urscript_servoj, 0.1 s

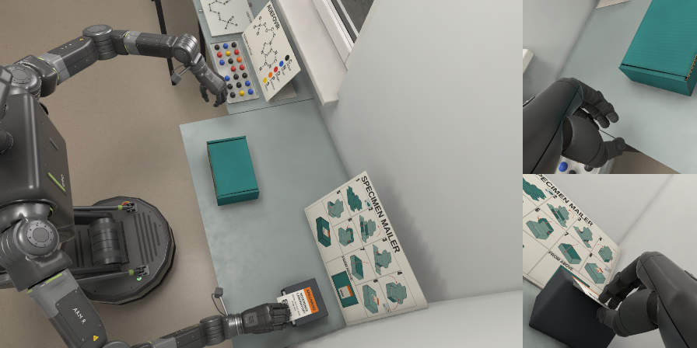R joints 40 66 -73 70 -85 -43 164, 586 -528 80, 84 -13 -52, 53 0 85, 3, tips 15 35 124, 21 54 126, 4 53 125, -13 51 122, -27 52 110. L joints 65 47 -55 88 75 -69 -8, 558 230 157, -4 3 -100, -75 66 5, 21, tips 16 -29 125, 21 -64 126, 4 -65 125, -12 -65 121, -28 -67 109. Torso joints 277. Base. Camera 394 -531 1200, 22 37 -90, 95 -31 10
servoj([0.7059, 1.1447, -1.2722, 1.2165, -1.4815, -0.7471, 2.8675]) # right
rq_move(247) # right
set_thumb([0.015, 0.035, 0.124]) # right
set_index([0.021, 0.054, 0.126]) # right
set_middle([0.004, 0.053, 0.125]) # right
set_ring([-0.013, 0.051, 0.122]) # right
set_little([-0.027, 0.052, 0.110]) # right
servoj([1.1380, 0.8221, -0.9532, 1.5443, 1.3158, -1.2080, -0.1384]) # left
rq_move(200) # left
set_thumb([0.016, -0.029, 0.125]) # left
set_index([0.021, -0.064, 0.126]) # left
set_middle([0.004, -0.065, 0.125]) # left
set_ring([-0.012, -0.065, 0.121]) # left
set_little([-0.028, -0.067, 0.109]) # left
set_torso([0.277])
set_base([0.000, 0.000, 0.0000])

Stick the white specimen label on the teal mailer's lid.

servoj([0.7060, 1.1433, -1.2725, 1.2140, -1.4825, -0.7454, 2.8682]) # right
rq_move(254) # right
set_thumb([0.016, 0.042, 0.123]) # right
set_index([0.021, 0.051, 0.124]) # right
set_middle([0.004, 0.049, 0.124]) # right
set_ring([-0.013, 0.048, 0.122]) # right
set_little([-0.027, 0.050, 0.110]) # right
rq_move(199) # left
set_thumb([0.015, -0.029, 0.125]) # left
set_index([0.021, -0.065, 0.126]) # left
set_little([-0.028, -0.068, 0.109]) # left
set_base([0.000, 0.000, -0.0003])
